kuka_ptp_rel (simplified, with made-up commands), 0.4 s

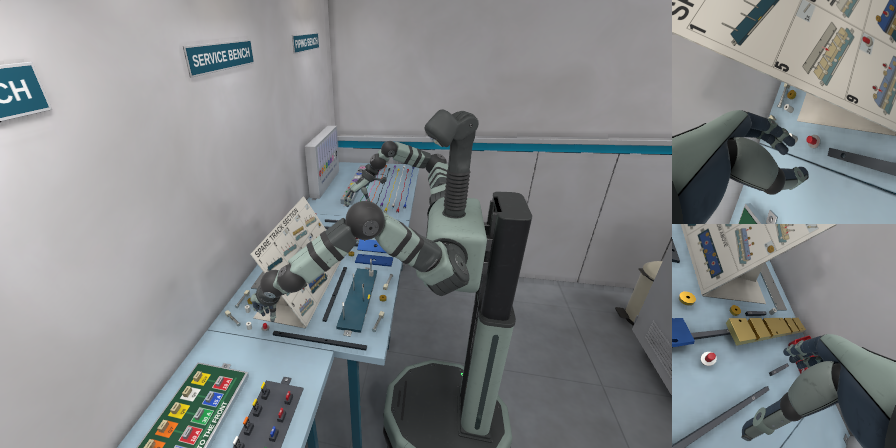R joints 156 82 50 110 74 -14 -83, 437 -374 149, 0 -1 -100, 90 43 -1, 81, tips 13 -10 103, 18 89 104, 3 90 105, -11 90 102. L joints 141 18 -23 88 -38 -25 -38, 565 324 105, 0 0 -100, -83 56 0, 26, tips 12 -20 105, 20 -59 105, 5 -59 106, -9 -34 56. Torso joints 671. Base. Camera 122 1047 842, 25 -84 -48, -97 -26 -6

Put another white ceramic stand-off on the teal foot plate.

R: PTP_REL {A1 0.12, A2 0.08, A3 0.07, A4 0.16, A5 0.14, A6 0.03, A7 0.08}
L: PTP_REL {A1 -21.70, A2 2.35, A3 14.00, A4 -30.84, A5 0.14, A6 -9.77, A7 5.53}
L: GRIP(26.5)
